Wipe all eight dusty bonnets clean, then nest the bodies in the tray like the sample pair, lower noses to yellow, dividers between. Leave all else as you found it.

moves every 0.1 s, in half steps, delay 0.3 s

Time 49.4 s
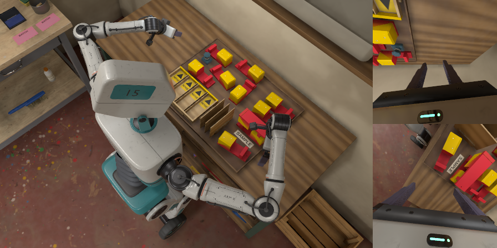C564 R573820381500600500531500595128e559778308 L471823545534576555415500552054e377775498

B500500521
R501500498 L503500499
R502500497 L504500501
hold
L500500500
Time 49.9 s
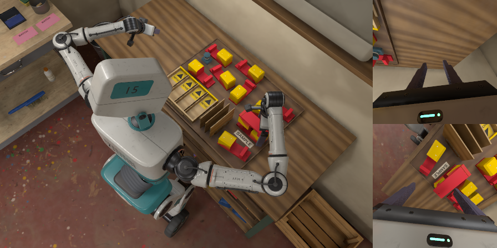C564 R570820401500600500516500599128e568778329 L445823548525576559408500539054e357775486

hold
hold
R471512500500512500460 L533506493499504502529
R440522501500524500460 L569512485496508502500
R423530500500530500460 L592514479496512502500
R418534501500534500500 L599516476496514502500
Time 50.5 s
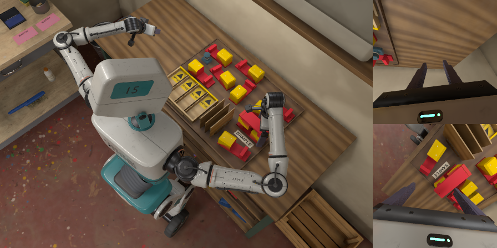C564 R571820400500600500517500599128e568778329 L446823548525576559408500539054e357775486

R416540500501534503460 L602516476496514502500e585474527
R421546501501534503468 L604516477496514502500e588476522
R440554501501532503500 L605516475496514502500e589484517
R460556503501528503500 L604518477496514502500e589492513
R480536501499516502500 L602516476496514502500e593496508
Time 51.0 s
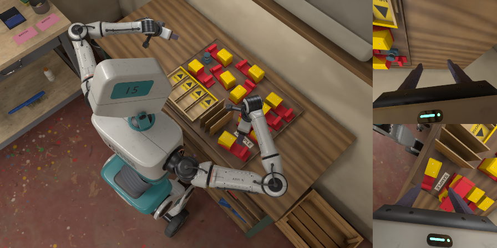C564 R551829400501600500543499590088e568779329 L470827543529579554412499548083e376769494

R494512498 L602516476496514502500e596500503
L604516477496514502500
R500500500502500501500 L602516476496514502500
L602516476496514502500
L602516476496512502500
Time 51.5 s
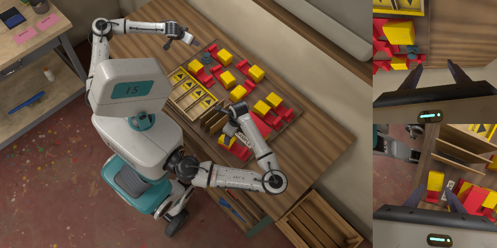C564 R541839400500600500560500580069e569782331 L501832536533583546420499560083e407767497

L604516477496512502500e598518471
L601516477496514502500e598522464
L591514481497512501500e588526460
L578512484497510501500
R500498500 L544506491
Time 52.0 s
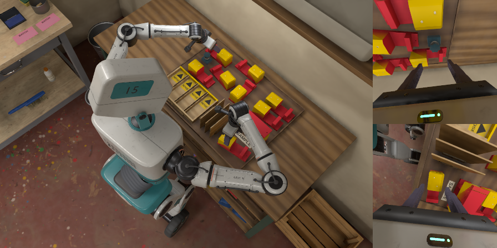C564 R541839400500600500560500580069e569782331 L526836530535585538427499569083e429771492

L514502497
hold
hold
R500532500 L499530502
R500560500 L499558502
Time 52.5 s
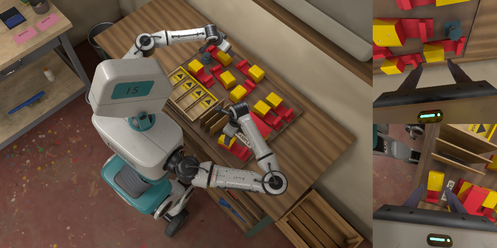C564 R541839400500600500560500580069e569782331 L542839526537587534432500574083e445776484

R502566501 L499568502
R500556500 L499556502
R498532499 L500532500
R500510500
hold
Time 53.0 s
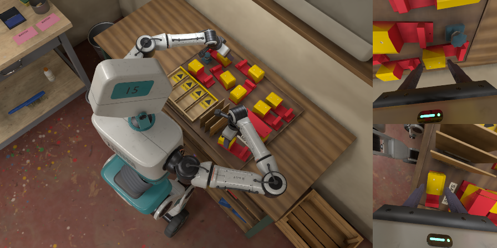C564 R541849400499600500560500580069e569786330 L542849527537587534432500574083e445781484

R500500500500500500476 L500500500500502500476
hold
L500500500
hold
hold
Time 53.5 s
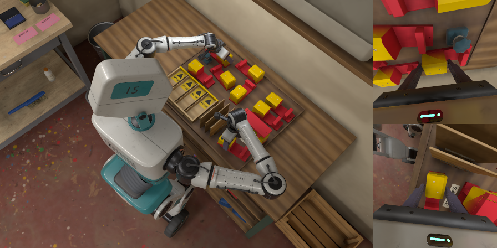C564 R541853400500600500560500580069e569787330 L542853527537586534433500574083e445784485

hold
R500494500500500500490 L500494500500500500490
R500464500 L500466500500500500490
R500428500e501468503 L500432500500498500500e499458497
R500404500e500460507 L497412501500494500500
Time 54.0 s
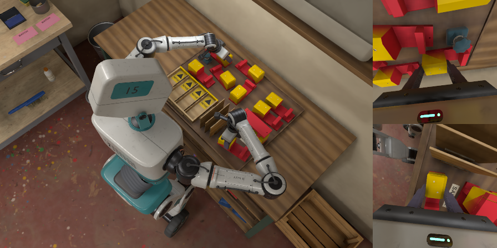C564 R541853400500600500560500580055e569787330 L542853527537586534433500574068e445784485

R499394502500502500500e500458512 L494410501500488500500
R496406507500514500500 L484422506500478500500
R491422513498528499500 L470434509502468501500
R483442530498536499500 L456450512502464501500
R476456544500538500500 L444462516500464500500
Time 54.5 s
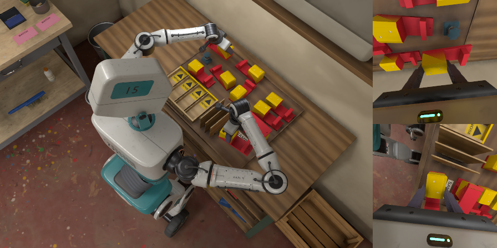C564 R541831400500600501561500579055e569780331 L541834527535587536428501569068e445774484

R469470554500538500500 L436474518500464500500
R466482556500538500500 L431480517500464500500
R465492558502538501500 L430486516500464500500
R465498561502538501500 L430492516500464500500e470478509
R464502562500538500500 L430496516499464502500
